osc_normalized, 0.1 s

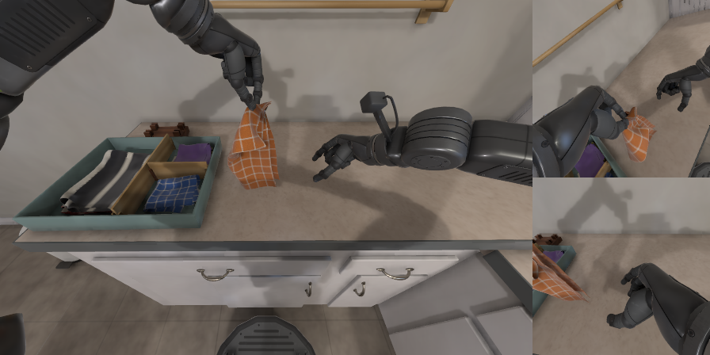R 431 -128 147, 6 62 -78, 99 -16 -5, 45, tips 15 5 124, 15 87 125, 6 44 74, -10 40 66, -22 39 60. L 439 25 302, 0 -21 -98, -86 50 -11, 0, tips 16 -41 123, 17 -55 124, 7 -45 63, -11 -43 56, -22 -42 51. Base. Head 0 42. Camera 91 -1 435, 72 0 -69, 0 -100 0

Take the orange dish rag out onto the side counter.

[0.014, 0.042, -0.031, 0.091, -0.007, -0.047, 0.18, 0.000, 0.012, 0.000, 0.000, -0.021, -0.001, 0.000, 0.000, 0.000, 0.000, 0.000, 0.000, 0.000, 0.000, 0.000, 0.000, 0.000, 0.000, 0.000, 0.000, 0.000, 1.00, 0.000, 0.000, 0.000, 0.000, 0.000, 0.000, 0.000, 0.000, 0.000, 0.000, 0.000, 0.000, 0.000, 0.000, 0.000, 0.000, 0.000, 0.000, 0.000, 0.000]
